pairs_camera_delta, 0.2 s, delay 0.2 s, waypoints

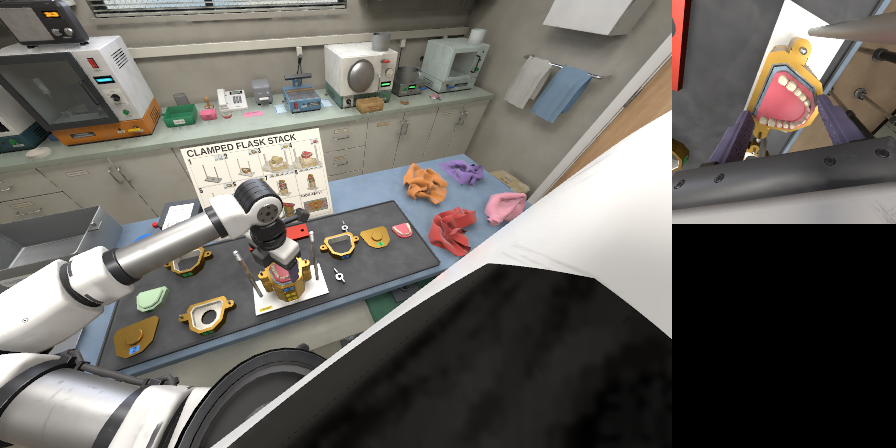R -136 111 556, -1 66 75, 84 41 -35, 74. Base. Camera 610, 0 -66 -75

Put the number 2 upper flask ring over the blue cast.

position x=+1 y=-53 z=-56 rotation rx=-0.5 ry=+0.0 rz=+0.0 | base forward=+0 left=-1 turn_left=+0.0
